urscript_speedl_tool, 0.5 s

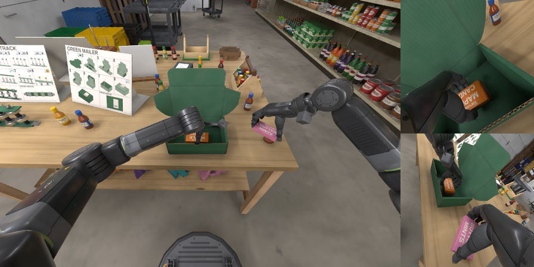R 244 409 381, -1 100 -1, -71 0 70, 88, tips 16 -11 123, 21 91 125, 4 92 125, -13 94 122, -28 88 109. L -7 508 434, 0 100 0, -6 0 -100, 56, tips 15 -10 124, 21 -81 125, 4 -81 125, -13 -81 121, -28 -76 109. Base. Head 0 46. Camera 1381, 0 75 67, 100 0 0

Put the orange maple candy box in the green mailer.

speedl(in_tool([0.000, 0.000, 0.000, 0.00, 0.00, 0.00]), a=5) # right
rq_move(62) # right
set_thumb([0.000, 0.000, 0.000]) # right
set_index([0.000, 0.000, 0.000]) # right
set_middle([0.000, 0.000, 0.000]) # right
set_ring([0.000, 0.000, 0.000]) # right
set_little([0.000, 0.000, 0.000]) # right
speedl(in_tool([0.000, 0.000, 0.000, 0.00, 0.00, 0.00]), a=5) # left
rq_move(26) # left
set_thumb([0.000, 0.025, 0.000]) # left
set_index([0.000, -0.031, 0.000]) # left
set_middle([0.000, -0.031, 0.000]) # left
set_ring([0.000, -0.030, 0.000]) # left
set_little([0.000, -0.042, -0.005]) # left
set_base([0.000, 0.000, 0.000])
set_head([0.00, 0.00])
